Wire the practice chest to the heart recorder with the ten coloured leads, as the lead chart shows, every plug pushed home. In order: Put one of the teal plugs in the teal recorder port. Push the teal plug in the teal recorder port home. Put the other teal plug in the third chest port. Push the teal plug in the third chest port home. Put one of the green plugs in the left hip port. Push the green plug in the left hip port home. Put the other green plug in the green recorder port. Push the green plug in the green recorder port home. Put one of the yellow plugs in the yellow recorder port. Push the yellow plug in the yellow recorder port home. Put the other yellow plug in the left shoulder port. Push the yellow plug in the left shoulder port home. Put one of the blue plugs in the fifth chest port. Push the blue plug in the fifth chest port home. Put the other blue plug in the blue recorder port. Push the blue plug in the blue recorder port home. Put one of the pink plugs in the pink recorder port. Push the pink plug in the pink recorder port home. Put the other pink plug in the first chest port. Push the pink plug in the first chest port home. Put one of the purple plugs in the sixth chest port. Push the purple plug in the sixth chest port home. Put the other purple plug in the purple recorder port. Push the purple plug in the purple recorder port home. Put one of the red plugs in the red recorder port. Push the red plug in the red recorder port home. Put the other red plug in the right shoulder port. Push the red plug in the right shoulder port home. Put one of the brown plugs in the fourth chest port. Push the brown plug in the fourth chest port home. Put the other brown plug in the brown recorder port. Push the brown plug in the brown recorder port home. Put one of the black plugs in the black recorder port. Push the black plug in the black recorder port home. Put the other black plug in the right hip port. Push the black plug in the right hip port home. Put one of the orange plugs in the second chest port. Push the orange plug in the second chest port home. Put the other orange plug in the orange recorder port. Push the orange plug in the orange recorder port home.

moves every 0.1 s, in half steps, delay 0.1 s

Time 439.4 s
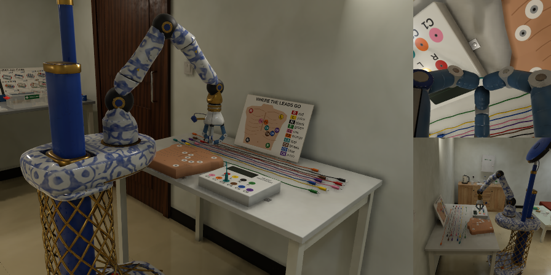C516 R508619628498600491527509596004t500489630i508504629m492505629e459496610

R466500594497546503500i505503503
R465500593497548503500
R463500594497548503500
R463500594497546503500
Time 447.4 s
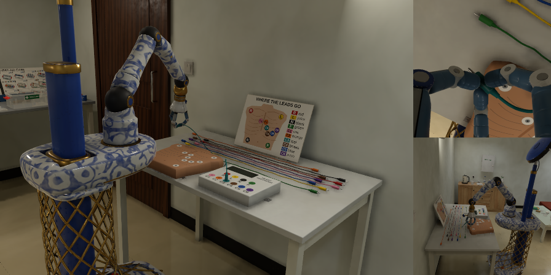C516 R463622713492599510569513429009t500489630i512505632m487506632e438507656

R530492401473500476500t500500501
R531498400472498477500
R528500400472498477500
R530500401473500476500
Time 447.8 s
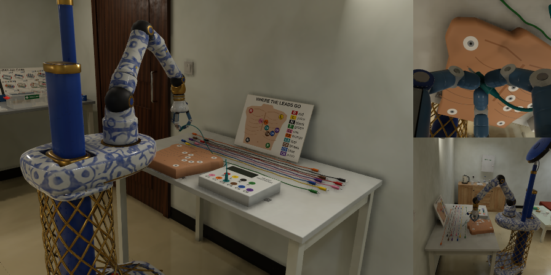C516 R470621691509599491569488429009t500489631i512505632m487506632e430501651

R531500400472500474500
R528500400472498474500m507499496
R528500400475498474500
R530502401475500474500
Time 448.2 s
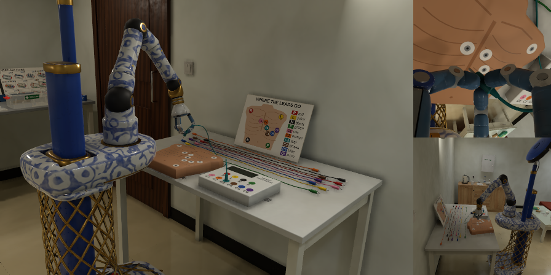C516 R477621669526593474566463434009t500489631i512505632m487506632e423499651

R527510410475500477500
R516534442479498481500
R507556476485498484500
R501558496i492500496
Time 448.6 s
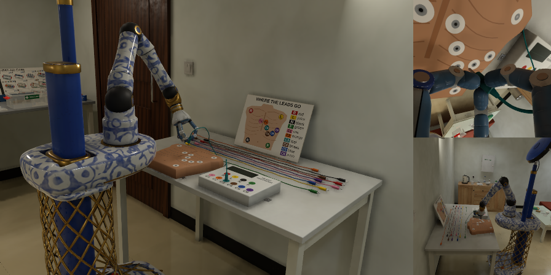C516 R482625653539583461559444442009t500489631i512505633m488506632e417504657

R500544500497500497500
R501522499
R500506500t500499500
hold
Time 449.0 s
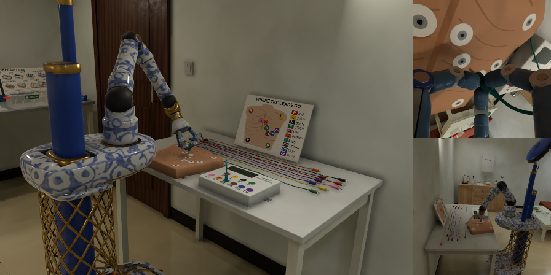C516 R482633653541581458558441443009t500489631i512505633m487506632e415513666

hold
Rt500501499i494498496m506498496
hold
hold
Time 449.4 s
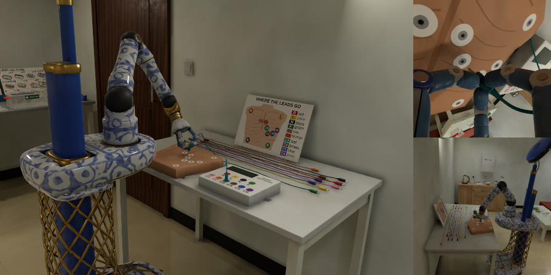C516 R482633653541581459558441443010t500488631i512505632m487506632e415513666

hold
hold
hold
hold
R499506496
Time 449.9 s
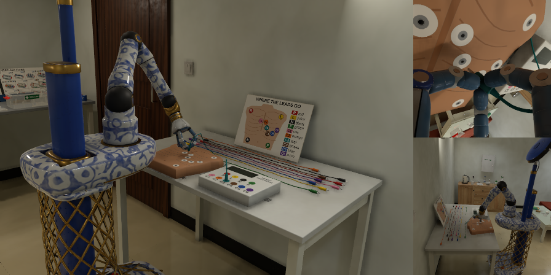C516 R482633653541581459558442443009t500488630i512505632m487505632e415513666

R499512493t500500501
R500518494
R499520499i493499496
R500516500
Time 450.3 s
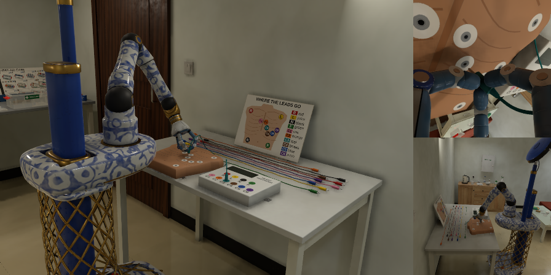C516 R482636652541581458558441443009t500488631i512505632m487505632e415515667

R500508500
R500506494
R500506492
R502504493
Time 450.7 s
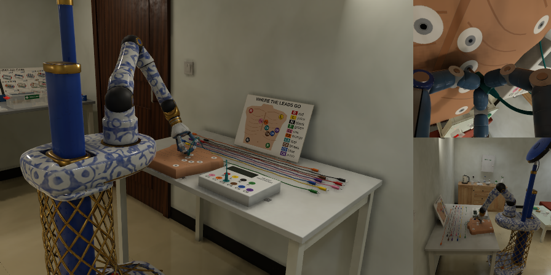C516 R481638652541581459558441443009t500488631i512505632m487505632e415517669

hold
R501502499m507498496
R500502500
hold
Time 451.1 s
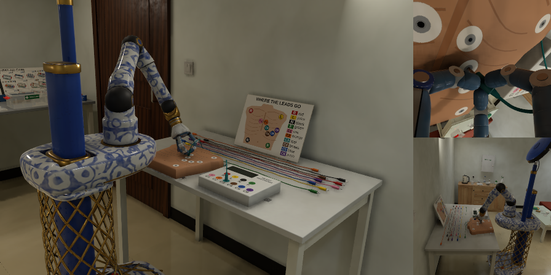C516 R482639651541581459558442443009t500489630i511506632m487506632e415517669

hold
R499500501507500507500t500501500i492498495m509498495
R494500503514500514500t500504499i488495492m512496492
R493502504518500519500t500505497i487494491m513494491
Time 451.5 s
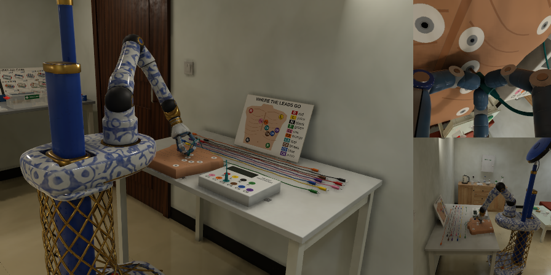C516 R481639651538584461560446441009t500489630i511506633m487506632e417516668

R493502507518500516500
R494504506511500511500i487493490
R497508503t500504498i486493490m515495491
R500510503
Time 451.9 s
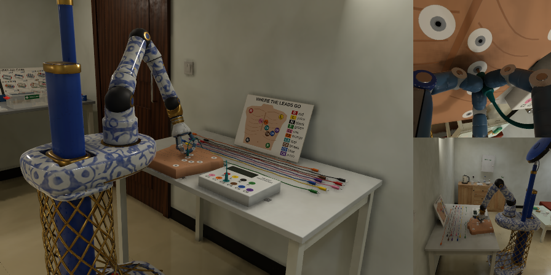C516 R480639653531590470564457436007t500492629i511505632m487504632e426510662

R499510501
R500506500
hold
hold
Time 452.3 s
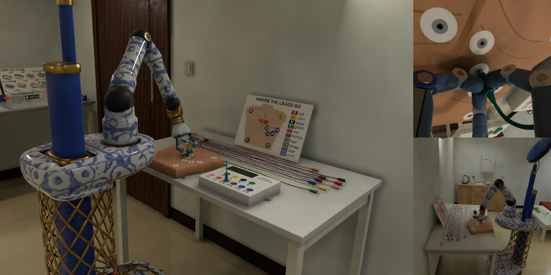C516 R480640653530591470564458436006t500493628i511506633m487503632e426510662

R500502500t500505498i483491488m517494488
R500500500t500507496i481490485m519492485
Rt500503498i486493489m515495489
Rt500495502i496498496m505500496
Rt500490503i504503499m498504499
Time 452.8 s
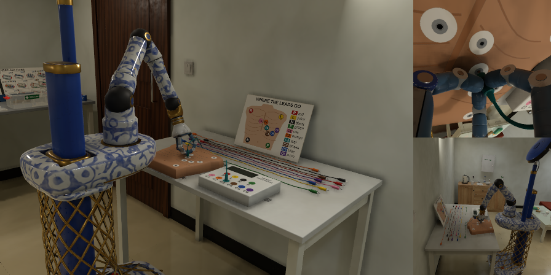C516 R480640653530591470564458436006t500493629i511506633m487503633e426510662

Rt500489504i505504500m497505500
Rt500493503m497506501
Ri503503500m498505501
Ri501501500m500502500
